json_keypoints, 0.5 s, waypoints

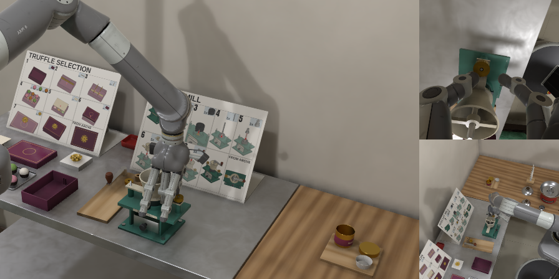R 639 -69 135, 1 0 -100, -93 -37 -1, 31, tips 0 -29 176, 30 125 157, 0 26 178, -30 124 157. Base. Camera -401 -1051 1084, 68 56 -47, 66 -75 6
{"arm": {"points": [638.1, -68.9, 254.8, 663.1, -59.6, 135.1, 615.7, -78.4, 134.5], "thumb": [0.0, -28.7, 175.9], "index": [30.3, 124.9, 156.6], "middle": [0.0, 25.7, 178.4], "ring": [-30.3, 124.3, 157.2]}, "base": [0.0, 0.0, 0.000]}

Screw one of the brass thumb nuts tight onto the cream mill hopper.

{"arm": {"points": [666.4, -62.6, 253.9, 690.3, -53.7, 134.1, 644.1, -71.8, 133.8], "thumb": [0.0, -27.0, 175.8], "index": [30.3, 124.3, 156.4], "middle": [0.0, 25.6, 178.0], "ring": [-30.3, 124.0, 157.3]}, "base": [0.0, 0.0, -0.001]}
